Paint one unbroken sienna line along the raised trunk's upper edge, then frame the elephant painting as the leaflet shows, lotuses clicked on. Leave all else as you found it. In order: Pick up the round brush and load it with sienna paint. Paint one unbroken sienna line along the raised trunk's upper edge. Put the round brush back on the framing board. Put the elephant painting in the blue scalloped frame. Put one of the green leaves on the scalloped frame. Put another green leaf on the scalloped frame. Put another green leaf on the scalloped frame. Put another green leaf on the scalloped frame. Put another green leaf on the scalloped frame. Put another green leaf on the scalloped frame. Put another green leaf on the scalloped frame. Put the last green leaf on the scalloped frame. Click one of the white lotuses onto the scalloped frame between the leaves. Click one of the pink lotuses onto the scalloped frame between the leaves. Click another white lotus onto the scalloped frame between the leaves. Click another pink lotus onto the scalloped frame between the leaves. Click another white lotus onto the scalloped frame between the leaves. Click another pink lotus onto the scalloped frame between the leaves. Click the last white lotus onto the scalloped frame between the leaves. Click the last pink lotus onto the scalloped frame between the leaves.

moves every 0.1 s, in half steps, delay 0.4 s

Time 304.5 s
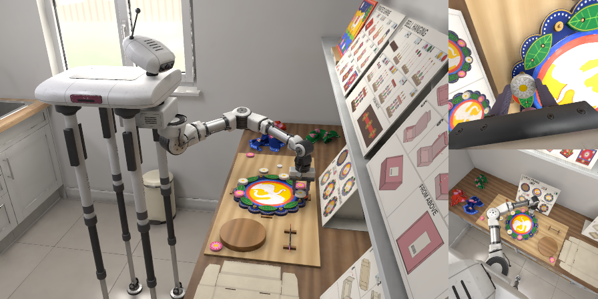C526 R587744618499600501401499514048e524672681

hold
hold
hold
hold
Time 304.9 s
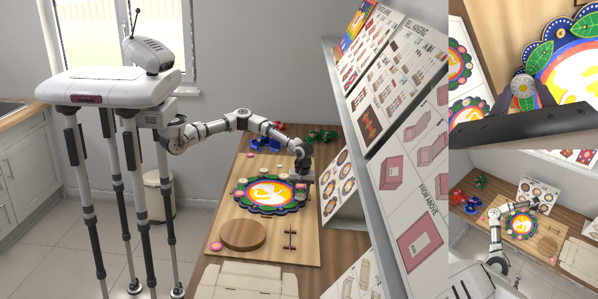C526 R586745617499600501401499514048e524673681

hold
hold
hold
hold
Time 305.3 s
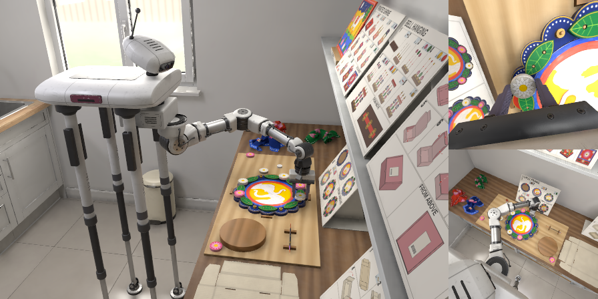C526 R586745617499600501401499514048e524673681

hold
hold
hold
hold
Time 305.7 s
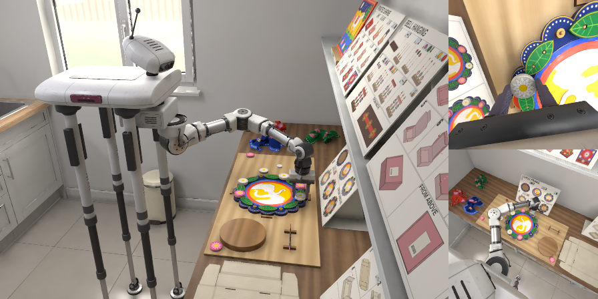C526 R586745617499600501401499514048e524673681

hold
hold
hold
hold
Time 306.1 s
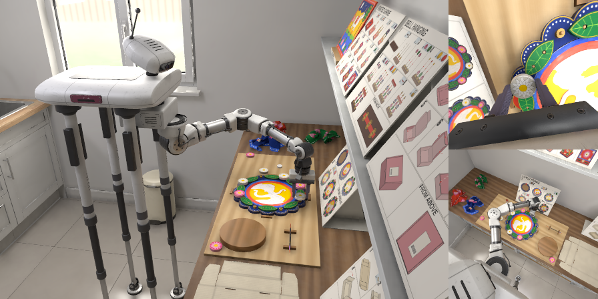C526 R586745617499600501401499514048e524673681

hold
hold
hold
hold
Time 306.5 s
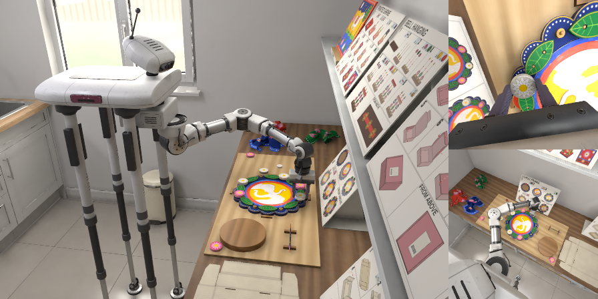C526 R586745617499600501401499514048e524673681

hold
R500508500
R499514501
R499518501
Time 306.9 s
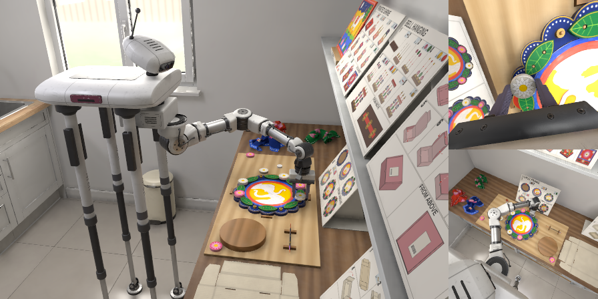C526 R586745617499600501401499514048e524673681

R500516500497500500500
R500516500
R500516500500500500500
R500520500
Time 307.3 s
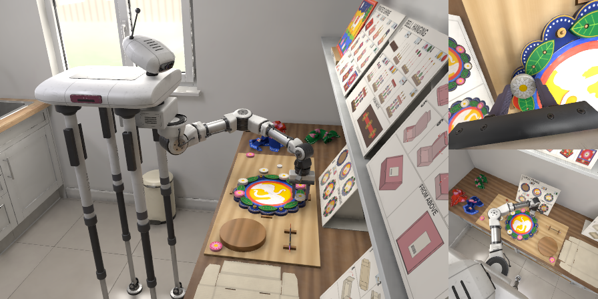C526 R586746617499600501401499514048e524673681

R500526500
hold
hold
R499520501
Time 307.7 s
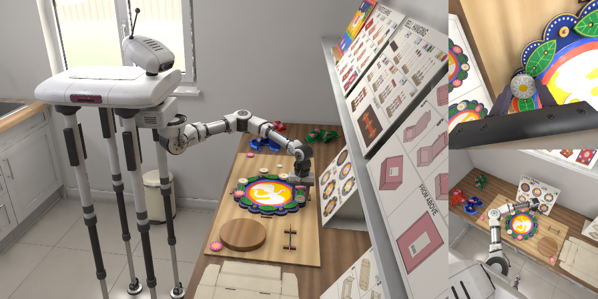C526 R586748617500600500401500514048e524675682

hold
hold
hold
hold
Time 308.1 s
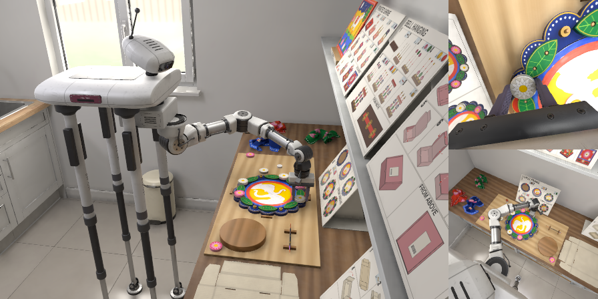C526 R586749617500600500401500514048e524676681

hold
R499518501
R499508501
R499498501
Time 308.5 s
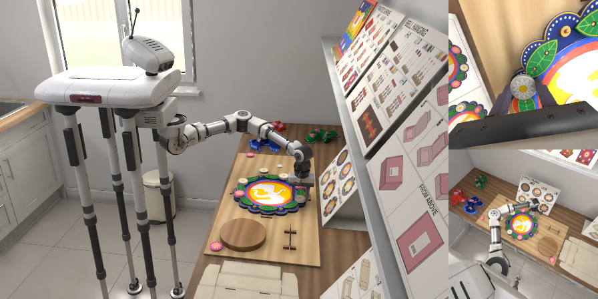C526 R586749617500600500401500514048e524676682

R499496501
hold
hold
hold
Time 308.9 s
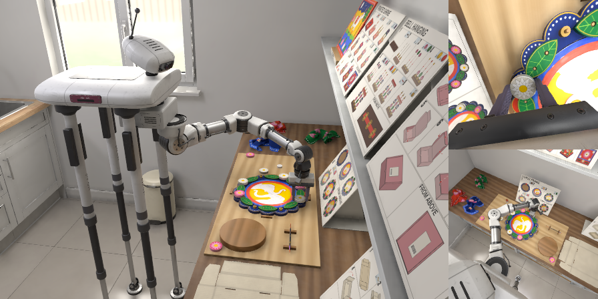C526 R586749617500600500401500514048e524675682

hold
hold
hold
hold
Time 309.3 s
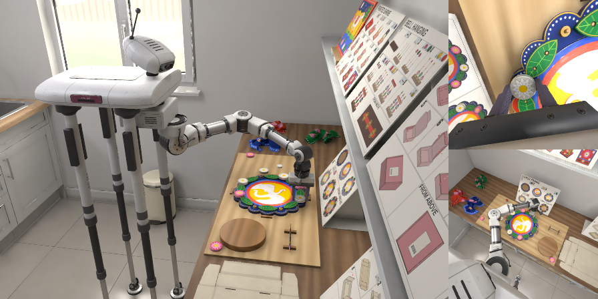C526 R586749617500600500401500514048e524676682

hold
hold
hold
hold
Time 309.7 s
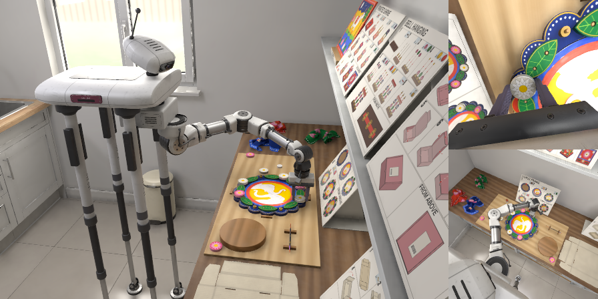C526 R586749617500600500401500514048e524675682

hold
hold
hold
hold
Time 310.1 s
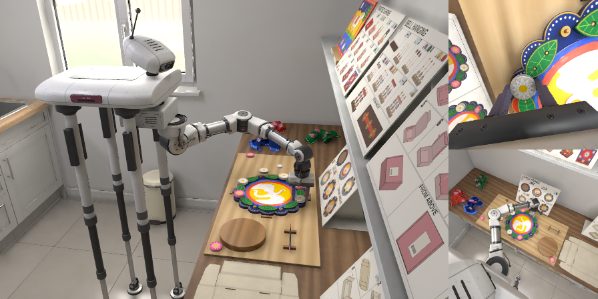C526 R586749617500600500401500514048e524675682

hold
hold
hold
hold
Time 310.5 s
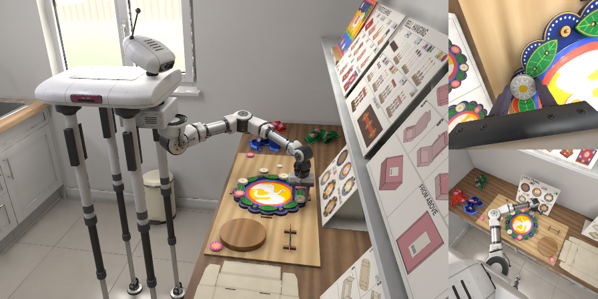C526 R586749617500600500401500514048e524675682

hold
R500500500500500500500
hold
hold
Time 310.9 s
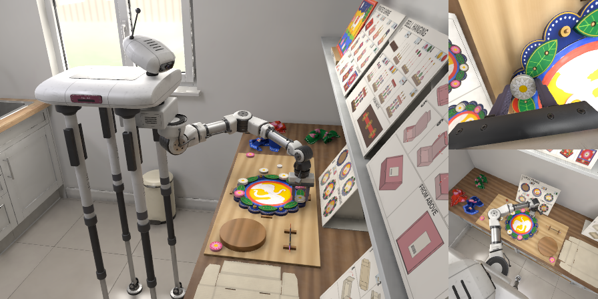C526 R586749617500600500401500514048e524675682

hold
hold
R500500500500500500511
hold
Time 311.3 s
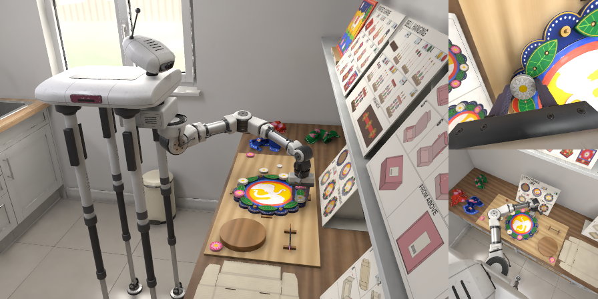C526 R586749617500600500401500514048e524676682

hold
hold
R499490501
R497472506500500503500
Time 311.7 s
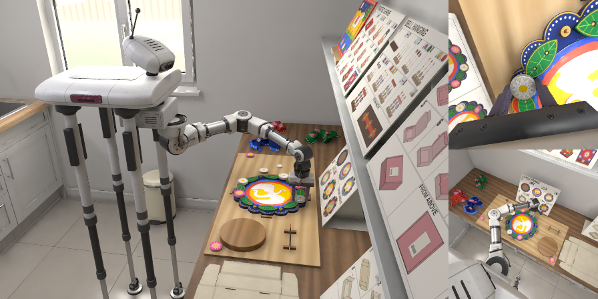C526 R586749617500600500401500514051e524676682

R490462524500496503503
R480464555500490500500
R468476583500486500500e455474565
R462488600500484500500
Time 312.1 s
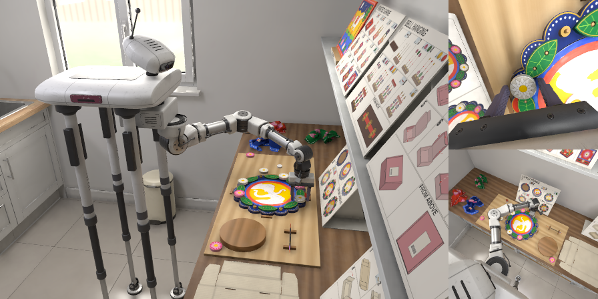C526 R586748617500600500401500514059e524675682

R458498604500482500500
R458500604500480500500
R459500605501482501500e431488566
R459500608501482501500e432490559
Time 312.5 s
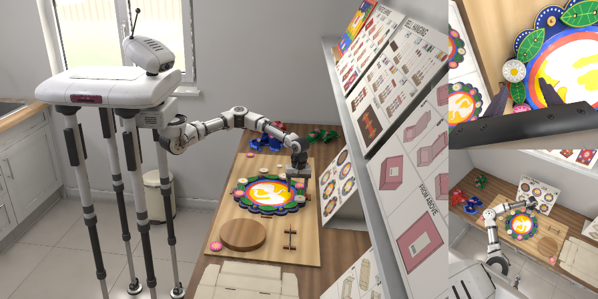C526 R582741630500600500400500507062e515670694

R458500607501482501500e425488558
R458500607499482501500e424494553
R459500605499482501500e425494546
R459500605500480500500e428498541
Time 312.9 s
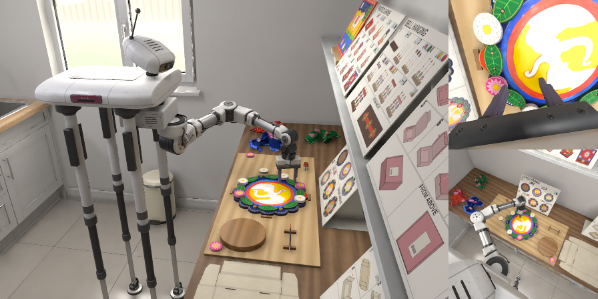C526 R575741648500600500400500495062e505669705

R459500605501480501500e427496536
R458500607501482501500e430494531
R458500607501482501500e430500528
R459500605500482500500e432500524
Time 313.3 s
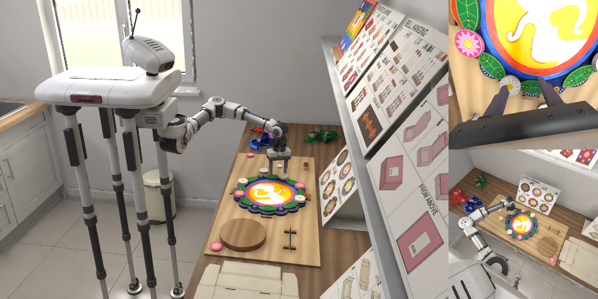C526 R566741673500600499402499481062e486668718

R459500605500482500500e436500520
R461500607500482500500e440498516
R459500605500482500500e443498513
R459502605501482501500
